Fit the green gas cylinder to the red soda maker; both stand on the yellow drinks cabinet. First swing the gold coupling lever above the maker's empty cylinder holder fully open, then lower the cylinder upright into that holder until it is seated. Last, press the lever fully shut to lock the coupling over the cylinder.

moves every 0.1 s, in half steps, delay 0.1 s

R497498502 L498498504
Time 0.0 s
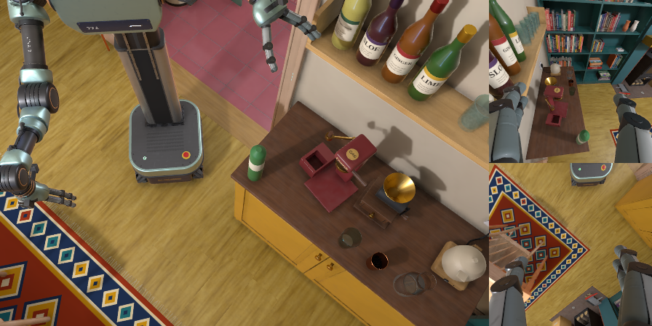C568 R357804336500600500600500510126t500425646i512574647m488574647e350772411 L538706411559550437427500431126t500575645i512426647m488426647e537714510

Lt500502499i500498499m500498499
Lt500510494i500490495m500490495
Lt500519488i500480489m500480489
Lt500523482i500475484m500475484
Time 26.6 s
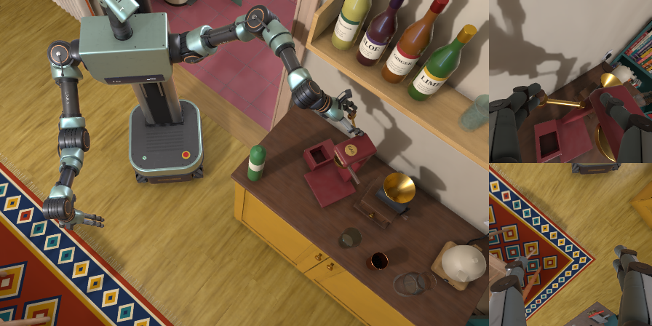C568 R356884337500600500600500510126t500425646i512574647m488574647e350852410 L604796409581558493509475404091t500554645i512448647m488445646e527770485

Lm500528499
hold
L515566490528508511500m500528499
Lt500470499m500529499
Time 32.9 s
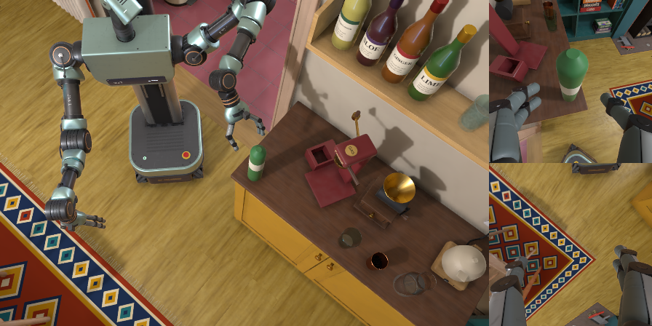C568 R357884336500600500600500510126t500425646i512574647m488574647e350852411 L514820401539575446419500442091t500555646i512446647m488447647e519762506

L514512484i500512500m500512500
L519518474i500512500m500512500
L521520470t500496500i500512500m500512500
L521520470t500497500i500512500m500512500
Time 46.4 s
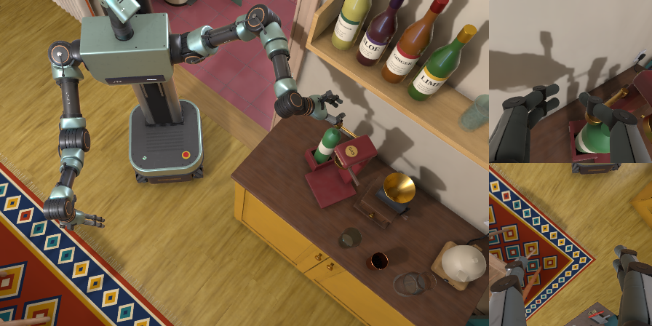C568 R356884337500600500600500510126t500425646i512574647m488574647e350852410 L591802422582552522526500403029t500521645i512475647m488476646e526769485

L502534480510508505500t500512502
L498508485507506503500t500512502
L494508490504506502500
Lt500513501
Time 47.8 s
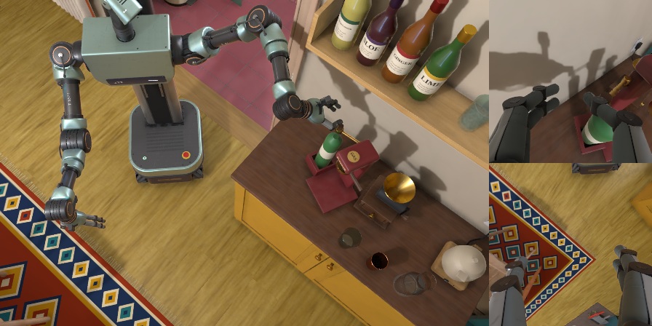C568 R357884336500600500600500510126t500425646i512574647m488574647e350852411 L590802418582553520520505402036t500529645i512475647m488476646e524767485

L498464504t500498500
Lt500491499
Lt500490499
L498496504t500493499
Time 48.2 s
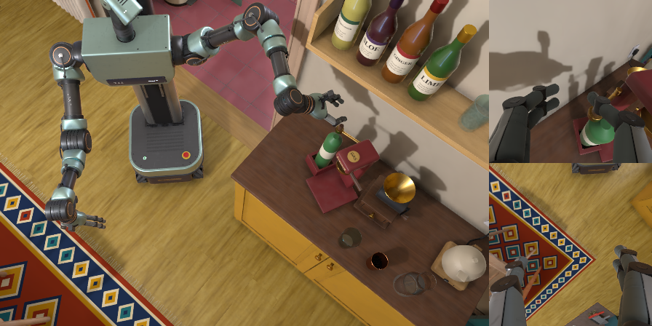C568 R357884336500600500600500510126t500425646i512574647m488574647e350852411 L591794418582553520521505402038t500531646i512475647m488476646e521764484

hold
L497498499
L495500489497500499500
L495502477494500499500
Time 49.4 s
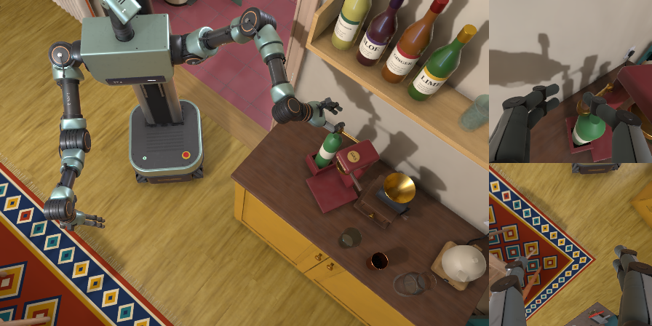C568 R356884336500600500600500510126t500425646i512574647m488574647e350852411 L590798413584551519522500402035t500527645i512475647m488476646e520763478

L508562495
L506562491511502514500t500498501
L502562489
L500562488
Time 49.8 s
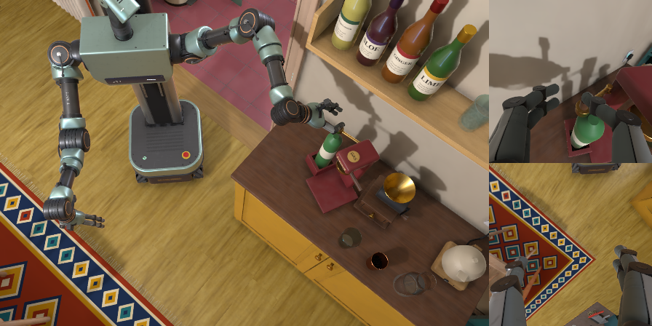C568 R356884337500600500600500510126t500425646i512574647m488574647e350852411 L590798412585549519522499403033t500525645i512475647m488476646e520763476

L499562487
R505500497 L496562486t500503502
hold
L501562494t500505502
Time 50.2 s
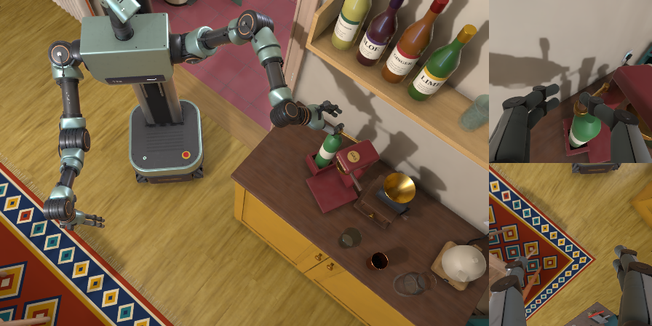C568 R356884337500600500600500510126t500425646i512574647m488574647e350852410 L589798410585549519523499403030t500522645i512475647m488476646e518763474

L505562497
Lt500506502
Lt500507503
R508498497 L508562497
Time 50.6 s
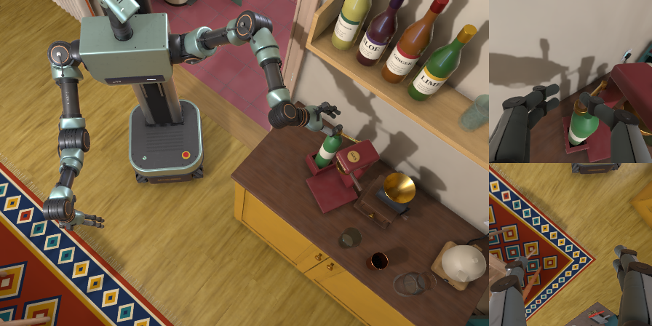C568 R356884337500600500600500509126t500425646i512574647m488574647e350852410 L588798409585549519522499402030t500523644i512475647m488476646e518762473

L506562491t500508503
L506562487
L504562483t500510503
L502562480t500511503
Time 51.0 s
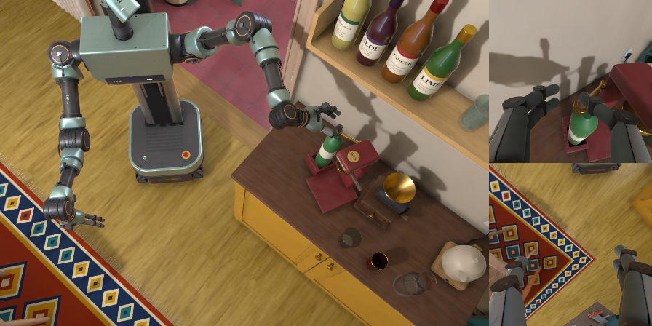C568 R356884337500600500600500510126t500425646i512574647m488574647e350852410 L588798409585549519523499403029t500521644i512475647m488476646e517762471

R508502495 L502562480t500513504
R510502496 L503562479t500514504
L506562480t500515504
L505562482t500516504
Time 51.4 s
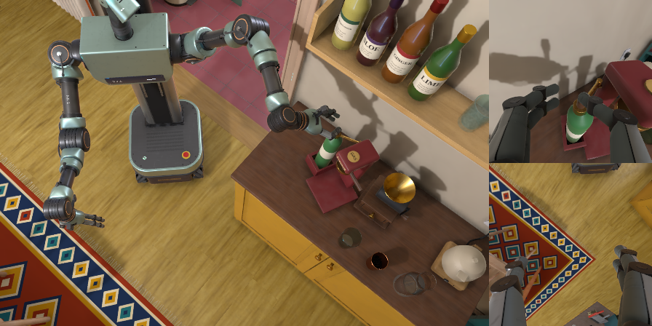C568 R356884337500600500600500510126t500425646i512574647m488574647e350852410 L587798406585549520523500403028t500520644i512475647m488476646e515762469

L507562486510502515500t500518504
Lt500519504
Lt500520504
Lt500521504
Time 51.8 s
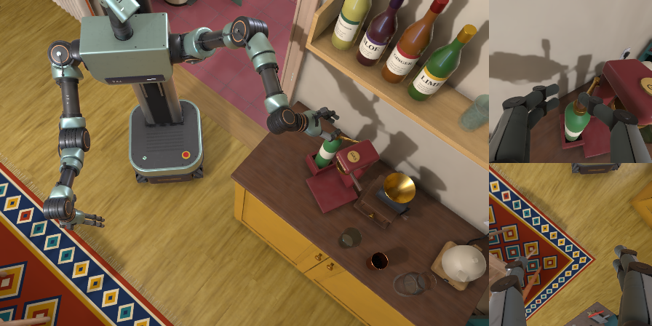C568 R356884337500600500600500510126t500425646i512574647m488574647e350852410 L587798405585549520523500403028t500521644i512475647m488476646e514761467

Lt500521504
R508502495 L508548495509502511500t500522504
L502516499503500505500t500523504
L498484501500500500500
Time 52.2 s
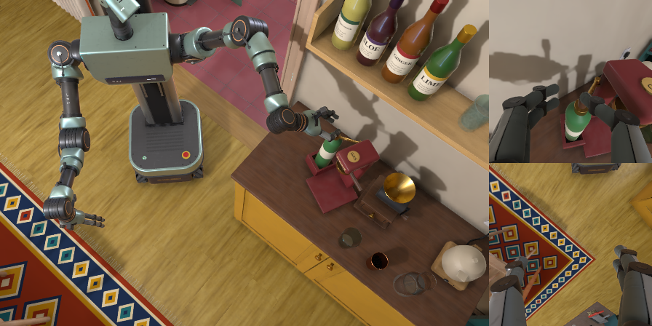C568 R356884337500600500600500510126t500425646i512574647m488574647e350852410 L586798405585549520523500403031t500524645i512475647m488476646e514761467

L497456499t500514503
L490436506t500492499
R493494507 L486458511t500485498
R494498506 Lt500485497
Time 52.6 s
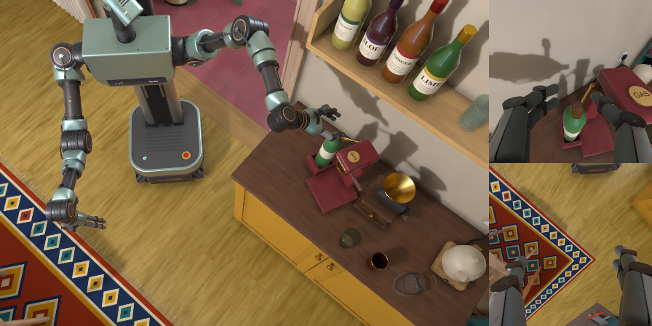C568 R357884336500600500600500510126t500425646i512574647m488574647e350852410 L586791404585549520523500403046t500538648i512475647m488476646e512758469

L501500502t500491498
hold
R498500501 L498500501
L494492509t500507500i500492500m500491501
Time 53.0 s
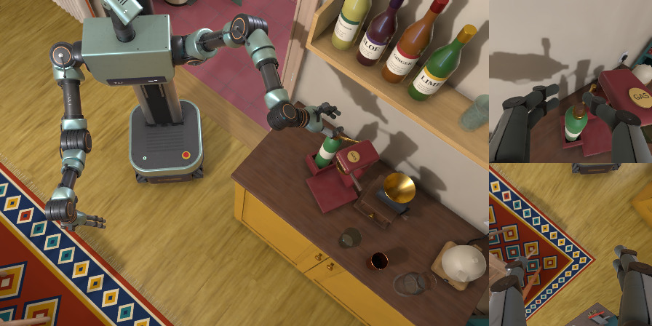C568 R357884336500600500600500510126t500425646i512574647m488574647e350852411 L586791405585549520523500403034t500527646i512475647m488476646e511758469

L491478520t500516500i500483500m500483501
L485472536t500524500i500476500m500476500
R499500503 L473474555t500523500i500477500m500477500
L465480568
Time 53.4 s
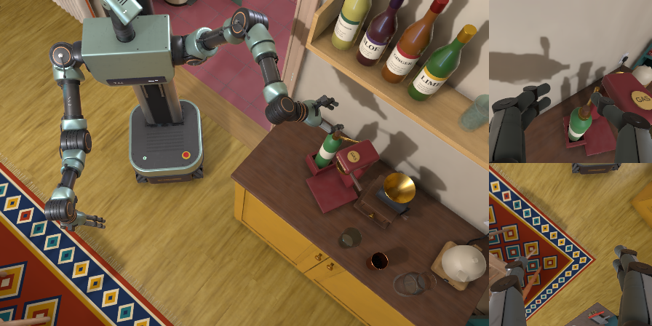C568 R357884336500600500600500510126t500425646i512574647m488574647e350853411 L584786410585549520523500403069t500544646i512458647m488458647e512757473

L461484570
L468488558
L475492542
L484494527
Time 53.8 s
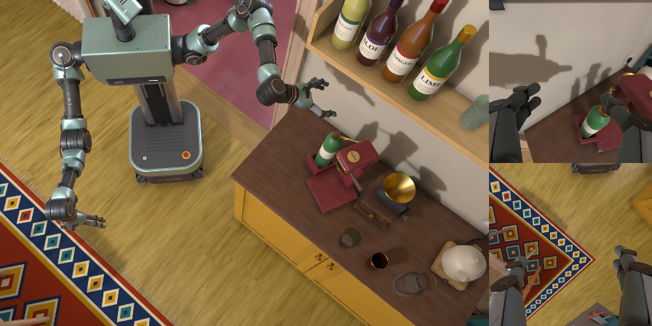C568 R357884336500600500600500510126t500425646i512574647m488574647e350853411 L577784423585549519523499403091t500555646i512447647m488447647e516757489

hold
hold
hold
hold
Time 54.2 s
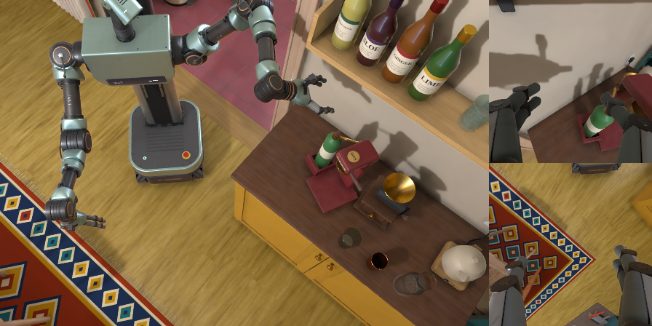C568 R357884336500600500600500510126t500425646i512574647m488574647e350852411 L576783425585549520523500403091t500555646i512447647m488446647e516758492

hold
hold
hold
hold
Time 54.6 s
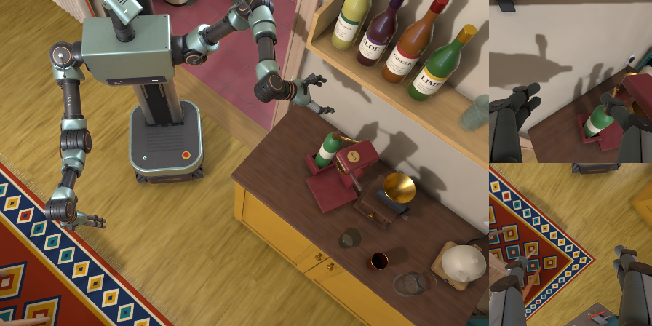C568 R357884336500600500600500510126t500425646i512574647m488574647e350852411 L576783425585549520523500403091t500555646i512447647m488446647e516758492

hold
hold
hold
hold
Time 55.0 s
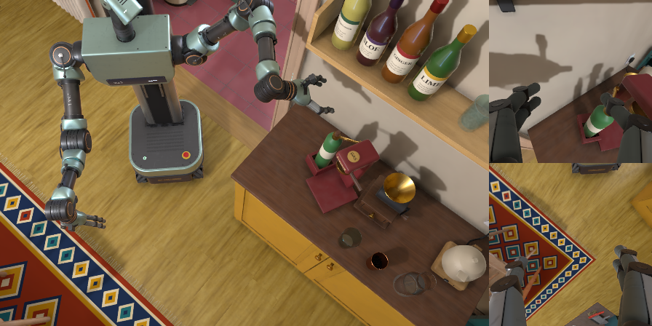C568 R357884336500600500600500510126t500425646i512574647m488574647e350853411 L576783425585549520523500403091t500555646i512447647m488446647e516758492

done
